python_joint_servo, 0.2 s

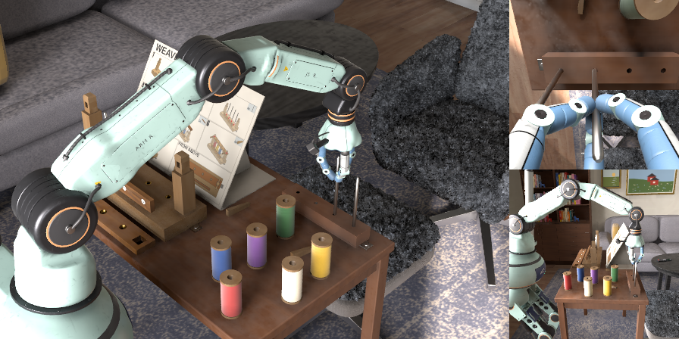R joints 8 48 61 2 62 -69, 628 -85 154, 1 0 -100, 48 87 1, 3, tips 0 -8 146, 8 5 148, -9 6 148. Torso joints 268. Base. Camera -518 -1058 1229, 55 60 -58, 74 -68 0
arm.servo_j([0.134, 0.841, 1.057, 0.028, 1.090, -1.210])
arm.gripper.move(0.003)
arm.move_thumb(0.000, -0.008, 0.146)
arm.move_index(0.008, 0.005, 0.148)
arm.move_middle(-0.009, 0.006, 0.148)
torso.move(0.268)
base.move(0.000, 0.000, 0.000)

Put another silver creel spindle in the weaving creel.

arm.servo_j([0.128, 0.788, 1.055, 0.026, 1.146, -1.203])
arm.gripper.move(0.000)
arm.move_thumb(0.000, -0.003, 0.144)
arm.move_index(-0.005, 0.001, 0.141)
arm.move_middle(0.002, 0.003, 0.142)
